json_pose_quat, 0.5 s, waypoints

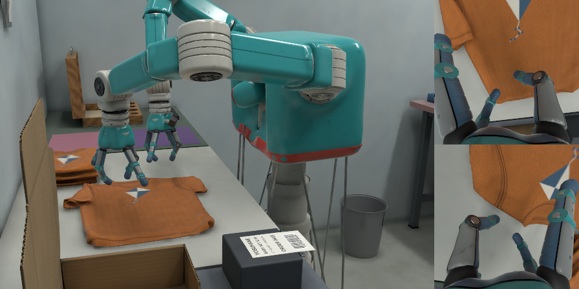R 355 -71 64, -2 15 -99, 86 -50 -9, 36, tips 0 -25 123, 95 0 110, 0 24 123, -96 0 109. L 491 161 100, 1 0 -100, -84 -54 -1, 36, tips 0 24 123, 96 0 108, 0 -25 123, -96 0 108. Base. Camera 522 1218 484, -23 -93 -28, -97 24 0
{"right": {"position": [0.355, -0.071, 0.064], "rotation": [0.068, -0.865, -0.497, -0.027], "gripper": 0.036, "thumb": [0.000, -0.025, 0.123], "index": [0.095, 0.000, 0.110], "middle": [0.000, 0.024, 0.123], "ring": [-0.096, 0.000, 0.109]}, "left": {"position": [0.491, 0.161, 0.100], "rotation": [0.001, -0.879, 0.477, -0.007], "gripper": 0.036, "thumb": [0.000, 0.024, 0.123], "index": [0.096, 0.000, 0.108], "middle": [0.000, -0.025, 0.123], "ring": [-0.096, 0.000, 0.108]}, "base": [0.000, 0.000, 0.000]}

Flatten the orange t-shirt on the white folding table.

{"right": {"position": [0.383, -0.053, 0.043], "rotation": [0.006, -0.730, -0.684, 0.004], "gripper": 0.035, "thumb": [0.000, -0.024, 0.123], "index": [0.097, 0.000, 0.108], "middle": [0.000, 0.025, 0.123], "ring": [-0.097, 0.000, 0.109]}, "left": {"position": [0.388, 0.259, 0.055], "rotation": [0.003, -0.697, 0.717, -0.002]}}
